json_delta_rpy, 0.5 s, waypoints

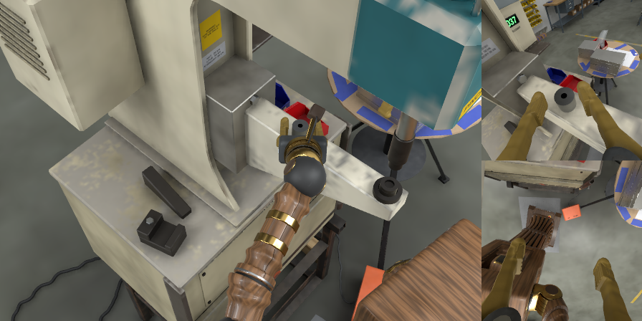R 381 -206 376, -1 0 -100, 0 -100 0, 100. L 438 42 417, 68 -57 -45, -64 -77 0, 46. Camera -105 572 1355, 48 -33 -81, -61 -79 -3

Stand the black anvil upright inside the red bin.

{"right": {"position": {"x": -0.7, "y": 0.5, "z": 0.3}, "rotation": {"roll": 0.0, "pitch": -0.1, "yaw": 0.0}}, "left": {"position": {"x": -70.0, "y": 57.7, "z": 23.3}, "rotation": {"roll": 0.1, "pitch": 0.4, "yaw": 0.0}}}
